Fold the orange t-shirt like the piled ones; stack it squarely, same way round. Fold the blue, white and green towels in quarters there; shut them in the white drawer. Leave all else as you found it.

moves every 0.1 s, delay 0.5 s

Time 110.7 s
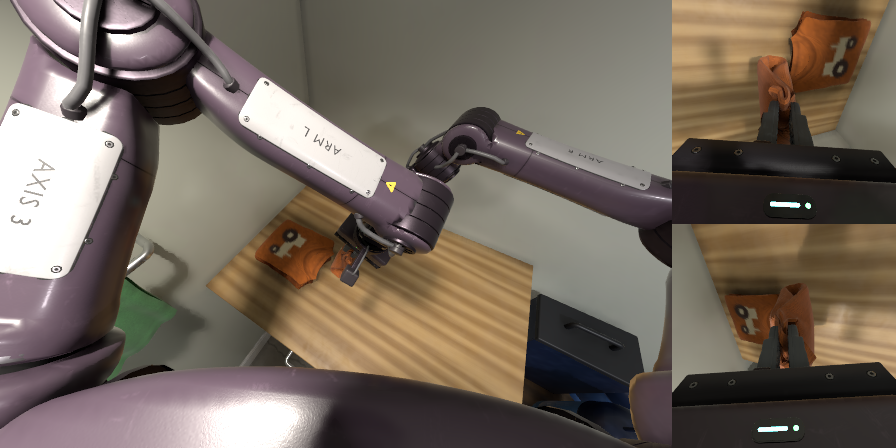C552 R526617350460590518575543450008e608550283 L508617321478592533422463551012e464512303 E505552

hold
hold
B500500500
hold
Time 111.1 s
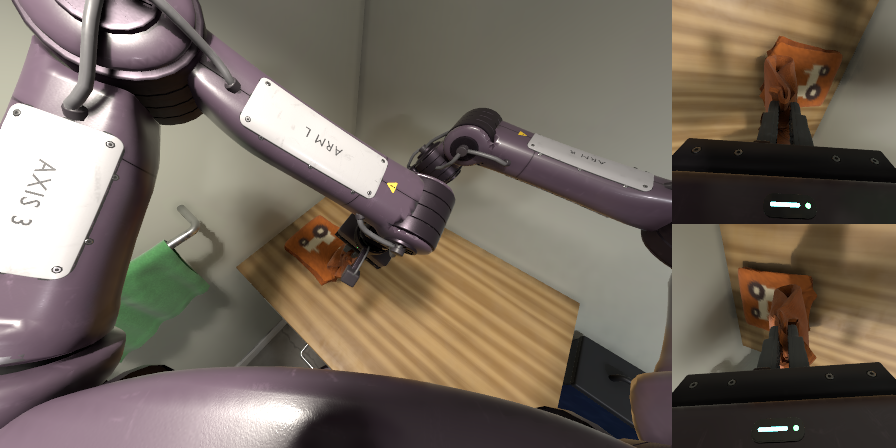C552 R527617350460590519575543450008e609550284 L508617320478592533422463551012e464512302 E505552

hold
hold
hold
hold
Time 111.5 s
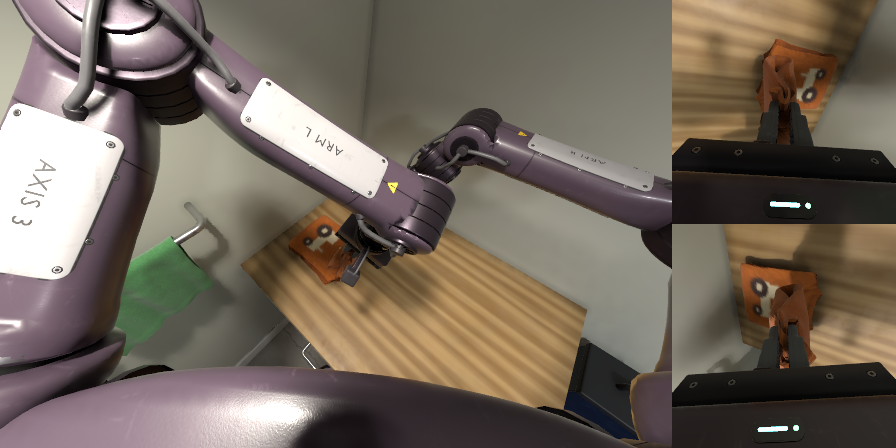C552 R527617350460590519575544450008e607550285 L508617321478592533422463551012e462512302 E505552

hold
hold
hold
hold
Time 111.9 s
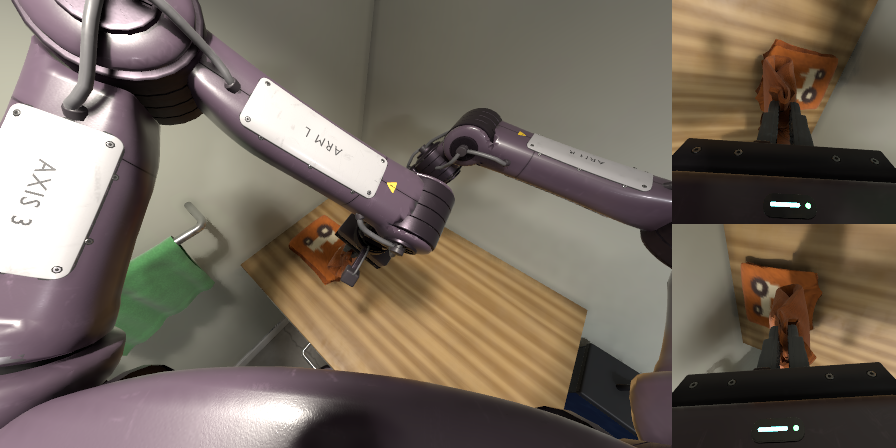C552 R527617350460590519575544450008e607550285 L508617321478592533422463551012e462512302 E505552

hold
hold
hold
hold
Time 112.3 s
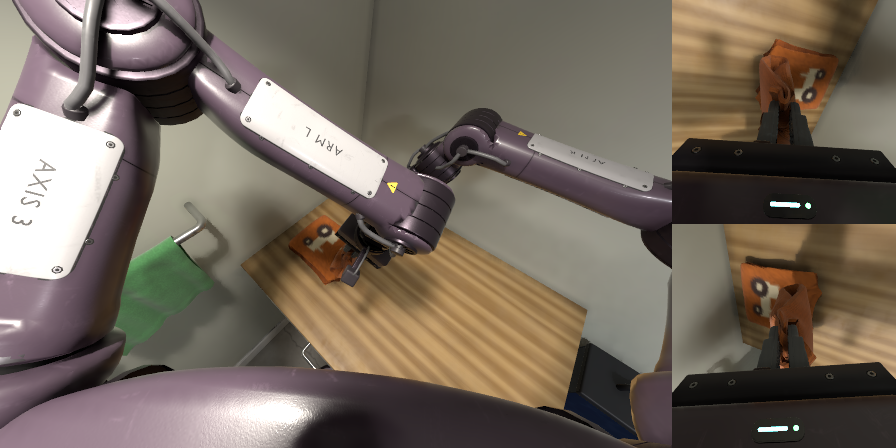C552 R527617350460590519575544450008e607550285 L508617321478592533422463551012e462512302 E505552

hold
hold
hold
hold
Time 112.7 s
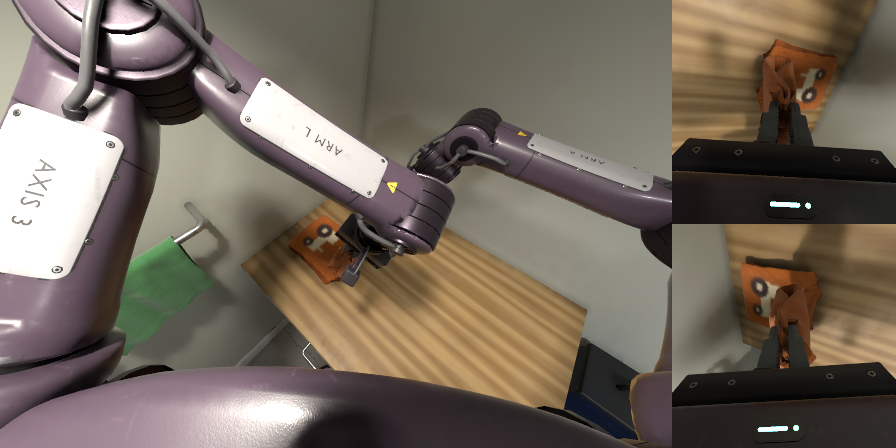C552 R527617350460590519575544450008e607550285 L508617321478592533422463551012e462512302 E505552

hold
hold
hold
hold
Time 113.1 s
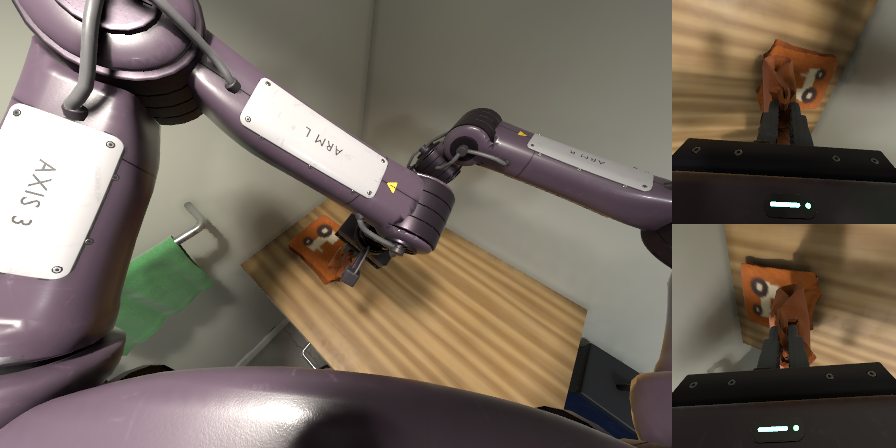C552 R527617350460590519575544450008e607550285 L508617321478592533422463551012e462512302 E505552

hold
hold
hold
hold
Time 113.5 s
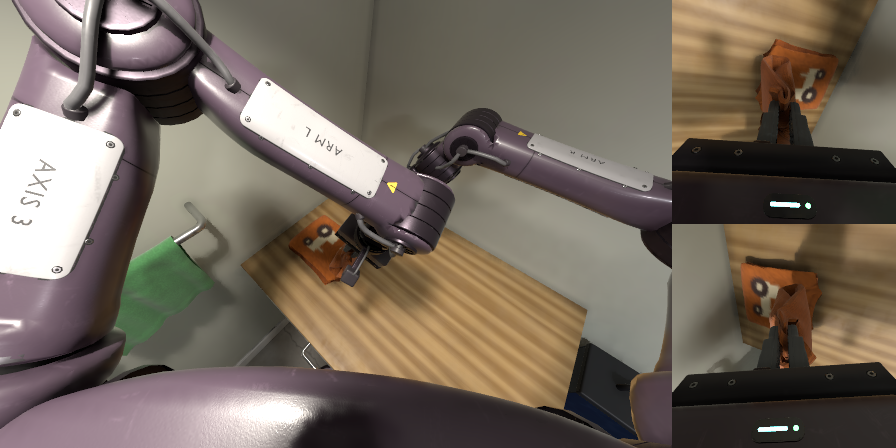C552 R527617350460590519575544450008e607550285 L508617321478592533422463551012e462512302 E505552

R498499499 L498499499
R495499503501500500500 L494499503501501500500
R491499506502501500500 L490499507502502500500
R488499508503502500500 L487499510502502500500
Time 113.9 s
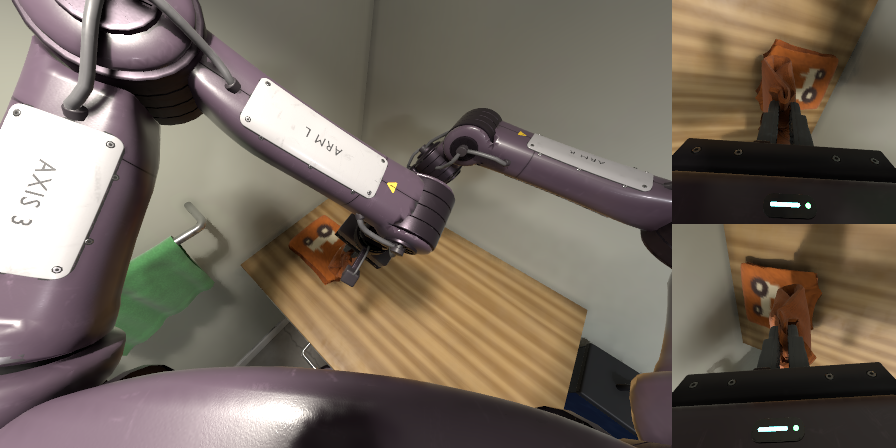C552 R527617350460590519575544450008e607550285 L508617321478592533422463551012e462512302 E505552

R486499509503502500500 L485499511502502500500
R486499510503502500500 L485499511503502500500
R486499511503502500500 L484499512503502501500
R486499512504502501500 L484499512503502501500
R485499512504502501500 L483499513503502501500
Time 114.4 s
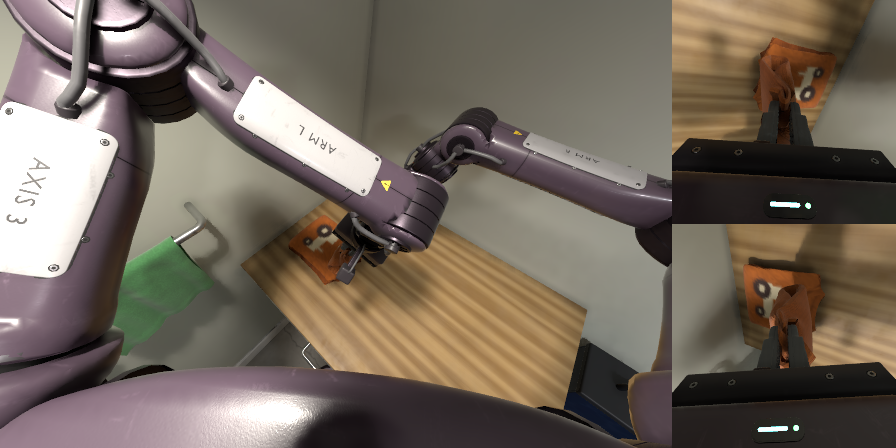C552 R525617352460589520574544450008e606550287 L506617322479591534423462552012e460512302 E505552

R484499513504502501500 L482499514503502501500
R483499513504502501500 L481499515503503501500e488497499
R483499514504503501500 L480500516503503502500e489497499
R482499514503503501500 L480499516503502502500e488499500
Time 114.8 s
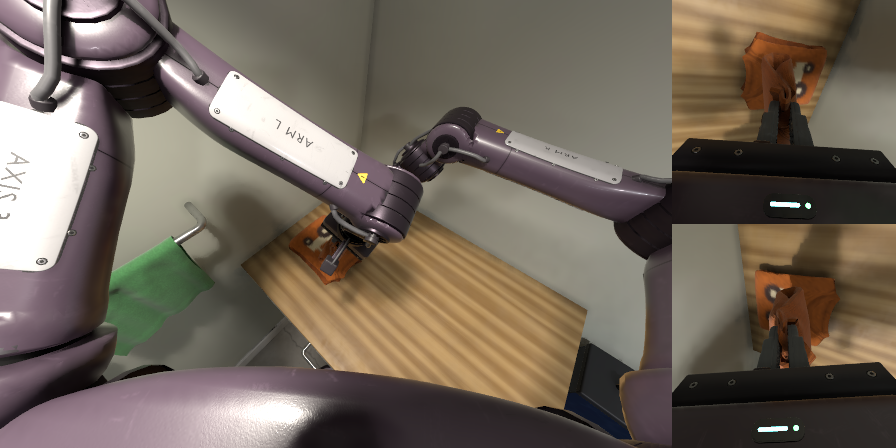C552 R519617357461589525572546449008e602551290 L500617328479590538426460554012e455511302 E505552

R482499515503502502500 L480499516503502502500e487500501
R482499515504502502500 L480499517503503502500
R481499516504502503500 L479499517503502503500e484506504
R481499516503502503500 L479499518503502503500e481510506
